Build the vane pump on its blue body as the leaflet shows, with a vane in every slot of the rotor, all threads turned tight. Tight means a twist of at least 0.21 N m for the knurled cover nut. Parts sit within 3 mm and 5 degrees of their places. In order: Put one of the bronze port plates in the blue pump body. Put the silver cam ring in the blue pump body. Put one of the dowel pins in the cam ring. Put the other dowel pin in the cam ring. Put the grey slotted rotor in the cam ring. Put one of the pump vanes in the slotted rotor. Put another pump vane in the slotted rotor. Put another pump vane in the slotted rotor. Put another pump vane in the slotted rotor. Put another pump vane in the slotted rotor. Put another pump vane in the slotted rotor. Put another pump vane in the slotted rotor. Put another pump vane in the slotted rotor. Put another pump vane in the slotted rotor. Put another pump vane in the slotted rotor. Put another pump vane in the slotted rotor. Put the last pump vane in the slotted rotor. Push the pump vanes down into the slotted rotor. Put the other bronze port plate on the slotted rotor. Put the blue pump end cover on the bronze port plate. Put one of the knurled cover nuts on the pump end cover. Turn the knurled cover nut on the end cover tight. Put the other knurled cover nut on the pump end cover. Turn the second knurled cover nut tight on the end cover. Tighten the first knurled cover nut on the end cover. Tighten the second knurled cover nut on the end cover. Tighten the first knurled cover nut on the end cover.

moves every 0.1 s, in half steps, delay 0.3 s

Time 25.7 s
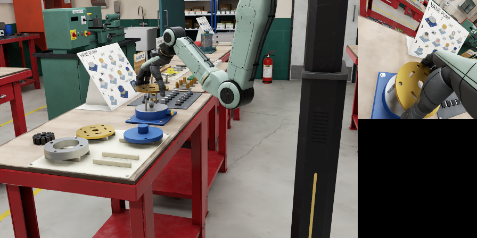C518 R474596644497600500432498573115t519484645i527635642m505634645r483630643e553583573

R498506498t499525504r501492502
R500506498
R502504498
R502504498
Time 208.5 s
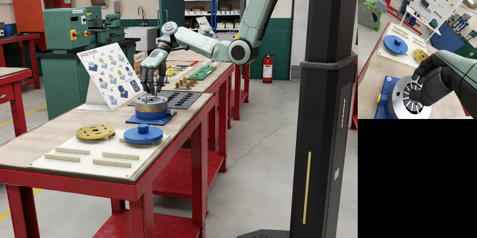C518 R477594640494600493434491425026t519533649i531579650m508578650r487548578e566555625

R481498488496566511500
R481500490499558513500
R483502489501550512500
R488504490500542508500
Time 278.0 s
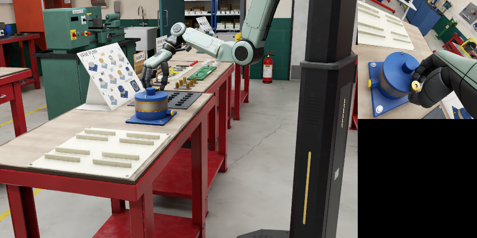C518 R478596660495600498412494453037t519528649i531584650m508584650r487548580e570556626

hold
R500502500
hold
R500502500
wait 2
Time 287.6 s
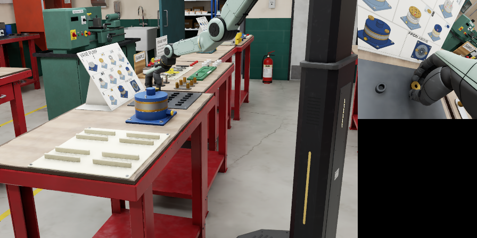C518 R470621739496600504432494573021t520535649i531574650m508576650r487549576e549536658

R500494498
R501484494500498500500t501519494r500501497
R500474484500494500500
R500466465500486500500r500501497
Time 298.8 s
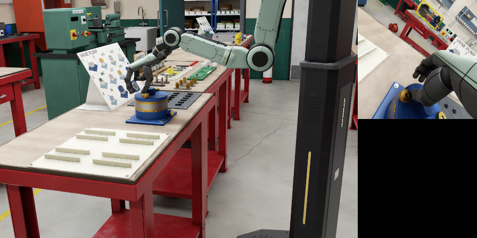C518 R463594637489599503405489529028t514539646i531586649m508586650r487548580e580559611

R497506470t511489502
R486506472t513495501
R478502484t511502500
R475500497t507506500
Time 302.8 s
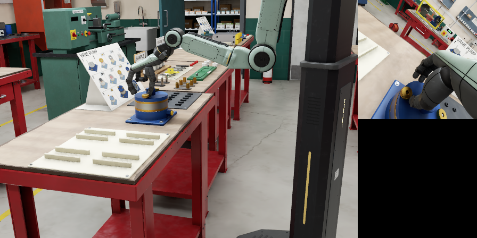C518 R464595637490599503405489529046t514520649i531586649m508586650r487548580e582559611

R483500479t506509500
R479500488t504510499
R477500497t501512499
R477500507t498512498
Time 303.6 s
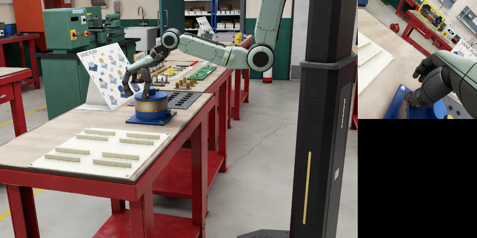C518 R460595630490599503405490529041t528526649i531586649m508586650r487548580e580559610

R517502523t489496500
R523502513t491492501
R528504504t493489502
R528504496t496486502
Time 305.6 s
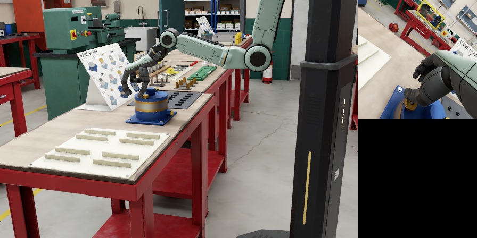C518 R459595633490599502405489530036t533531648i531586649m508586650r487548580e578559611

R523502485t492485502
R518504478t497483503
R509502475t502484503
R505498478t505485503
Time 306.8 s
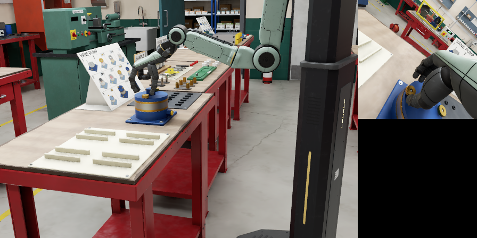C518 R468592632490599503405489529045t520521649i531586649m508586650r487548580e585559610

Rt500501500
hold
hold
R500502498500490498500t500501500m500498500
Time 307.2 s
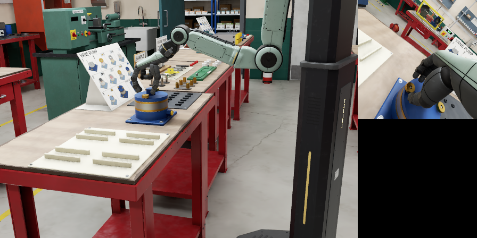C518 R470592632490599503405489529040t519527649i531586649m508586650r487548580e587560609

R499504496500478498500t500502500m500499500
R499506496499466496500t500508499i499498500m500496499r500500498
R499508496499458494500t500501500i500499500m500499500r500500501
R500508498499452494500r500500501
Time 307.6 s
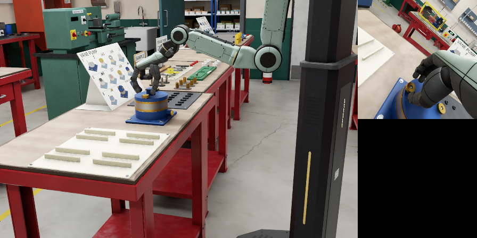C518 R470592632491600502403490524039t520527649i531586649m508585650r487548580e587560609

R498508498499450496500m500501500
R498510500500448498500t500498500m500501500
R500510502500448500500
R500508502500456500500
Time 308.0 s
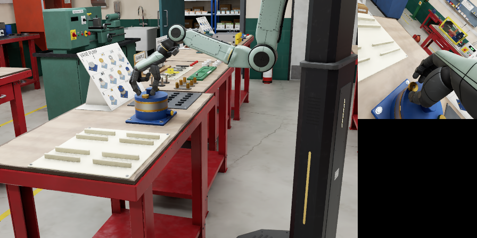C518 R470594631494600499401494491035t519529649i531584649m508583650r487548580e582559611

R500506500500468500500
R500504500500484500500
hold
R500502500
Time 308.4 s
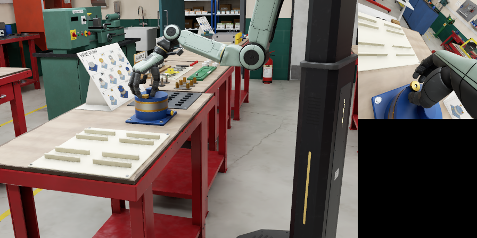C518 R470596631495600498409494459037t519528648i531584649m508584650r487548580e575558616

hold
hold
hold
hold
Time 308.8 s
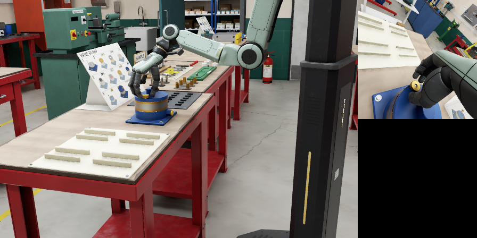C518 R470596631495600498412494453037t519528648i531584649m508584650r487548580e573558617

hold
hold
hold
hold
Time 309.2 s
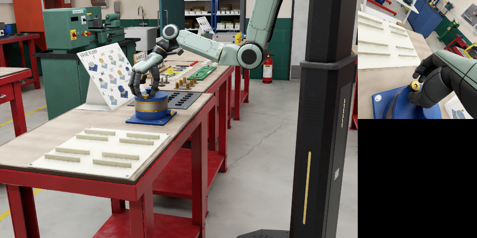C518 R469596631495600498412494453037t519528648i531584649m508584650r487548580e573558617

R500504500t500502500i500498500m500497500
R500506498500502500500t500504500i500496500m500496500
R500504498500516498500m500495500
R500504498500532500500t500503500i500496500m500495500
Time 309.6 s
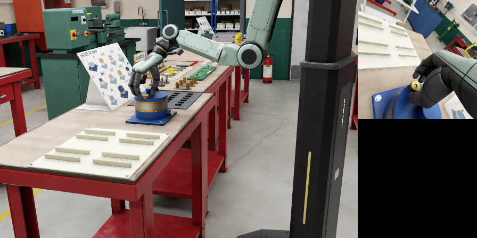C518 R469596631495600498412494453037t519528648i531584649m508584650r487548580e573558617

R500504498500538502500t501503500i500497500m500495500
R502504498500538502500t501504500i500496500m500495500
R500504498500540502500i500497500m500501500
R500504498500540500500t501503501i500496501m500501500
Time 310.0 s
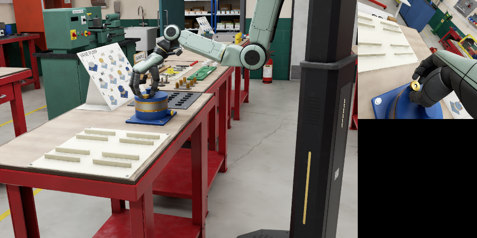C518 R469596631495600499406495467028t518531648i531580649m508578650r487548580e576558615

R500504498500540500500t502499500i500496500
R500504498500540502500t503505499i499498499m500495498r500500499
R500504498500540502500t505521493i498491496m500488495r500500497
R500504498500540502500t506536486i497485494m499483492r500500496
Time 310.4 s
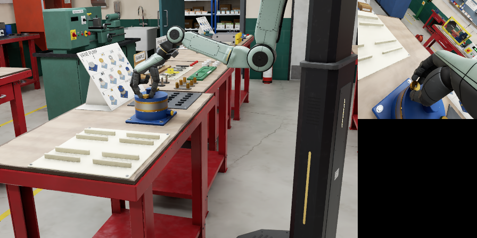C518 R469596631496600500400496496024t517534649i531576650m508578650r487548580e581559612

R500504498500540502500t507539484i497482493m499481491r500500496
R500502500500540502500m499480492r500500496
R498502500500540500500t510537485m499480491r500500497
R498502500500538500500i497483494r500500497
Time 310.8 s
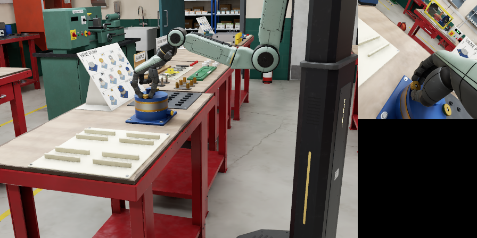C518 R469596630495600501404495526020t515537647i531574649m508577649r487548577e584559610

R500502500500524502500m498479491r500501497
hold
R500502502500502500500t512537485r500501497
hold
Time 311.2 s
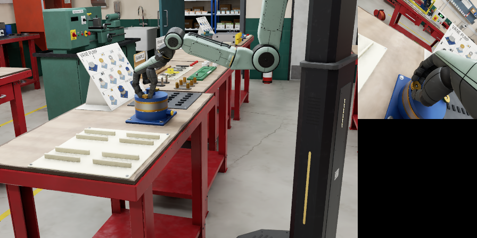C518 R469596630496600503413495549019t514537647i531574649m509577650r487548573e584559609

hold
R500502500500512500500r500501498
R498502500500522500500
R498502500500526500500
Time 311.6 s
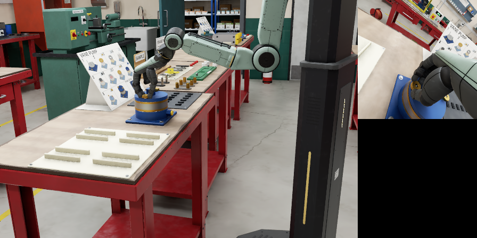C518 R469596630495600503415494552019t516537648i531574649m508577649r487550569e584559609

R500502500500526500500r500501500
R500502500500526500500
R500502500500526500500
R500502500500526500500
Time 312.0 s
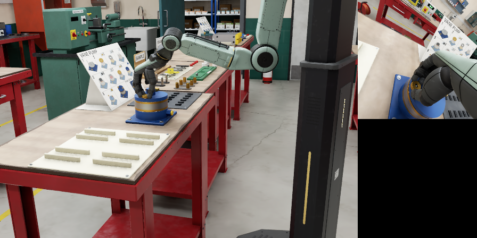C518 R469596630496600504424494564019t516537648i531574649m508577650r487551567e582559609

R500502500500526500500
hold
R500502500500506498500
hold
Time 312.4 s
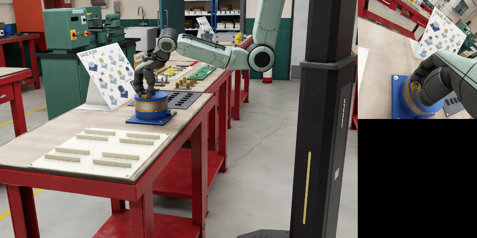C518 R469596630496600504437494577019t515537647i531574649m508577650r487551568e578559608

hold
hold
Rt509529489i498487495m499484493
Rt503510498i499495499m500494498
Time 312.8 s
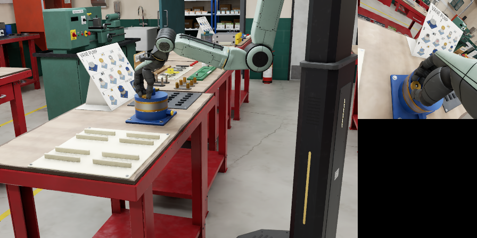C518 R469596630497600504440495580019t516537648i531574649m508577650r487551568e576558608

Rt499500500i500501500m501500500
Rt500499500m500501500
Ri500501500
Rt501500500m500501500
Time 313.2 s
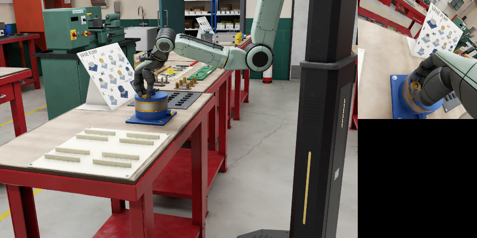C518 R469596630497600505441495580021t516536648i531575649m508577650r487551568e576558608

Rt500498500i500503500m500502500
Rt501493500i499507500m500507500r500499503
Rt503492500i499509500r500498507
Rt503495500i500505500m500503499r500497508
R500500500500498502500t502499501m501500500r500499507
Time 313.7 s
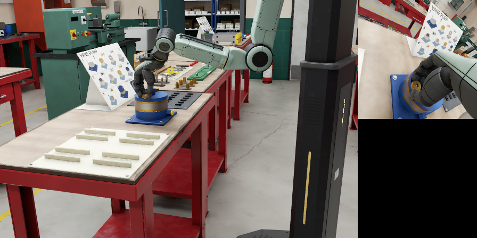C518 R469597630497600504441495580026t516534648i531578650m508580650r487551568e576558608

R500500500500490502500r500500505
R500500500500480500500r500500503
R500498502500466500500
R500498502500454500500t501500500r500500501
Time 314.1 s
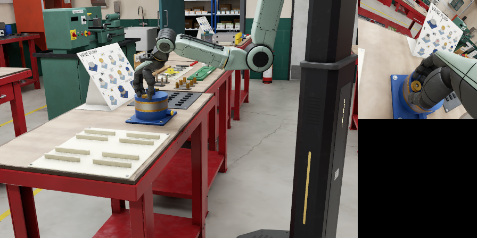C518 R469597630497600504439494579038t519527648i531585650m508585650r487549577e577559608

R502500502500452500500
R500500502500454500500
R500500502498456500500
R500500502498458500500
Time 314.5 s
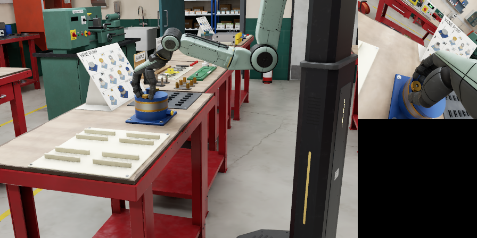C518 R469597630496600504420495559038t519528649i531584650m509585650r487549579e581559609

R501500504500458502500
R501500504500458502500t496501500
R501500506500458500500
R500500508500456500500t492502499
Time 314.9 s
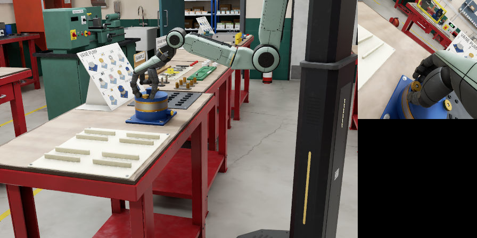C518 R469597630495600501404495529039t523527649i531584650m509585650r487549580e584559610

R500500508502454500500t490502499
R500502510502452500500t486503499
R499500513500450500500
R497500515500450500500t483501499
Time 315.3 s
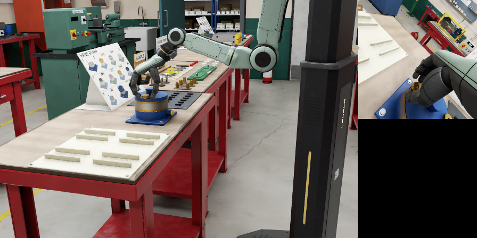C518 R469597629495600499400494497038t529527649i531584650m509585650r487549580e583559611

R496500517502458500500t481500499
R494500518502470500500t479499499
R494500518502482502500t480496500
Rt477495500
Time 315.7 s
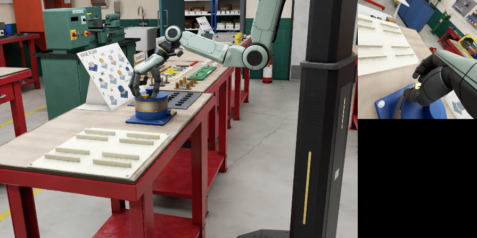C518 R470597629495600497408494462035t535530648i531584650m509585650r487549580e577558614

R494504518t472496500
Rt495499500
Rt503500501
R501504494t509500501
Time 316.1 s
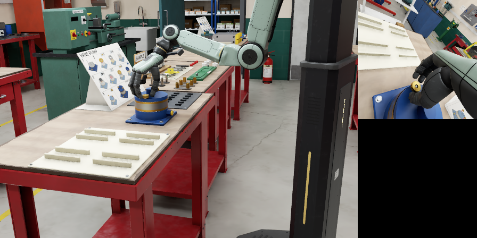C518 R469596631495600497412494453037t515528648i531584650m509585650r487549580e574558617

Rt509500501
Rt507500501
R500506500t504503500i500498500m500496499
R500508500500500498500t502505500i500496500m500494499
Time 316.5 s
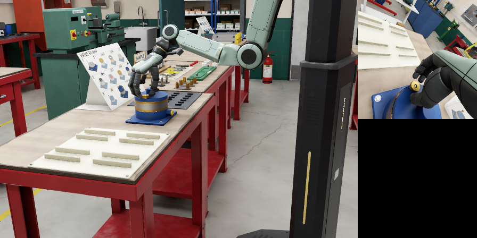C518 R469596631495600498412494453038t514528648i531584650m509585650r487549580e573557617

R502508500500508498500m500495500
R502508498500526500500t501505500i500496500m500496500
R501508496500538500500t501505500i500496500m500496500
R501508496500542500500i500496500m500495500
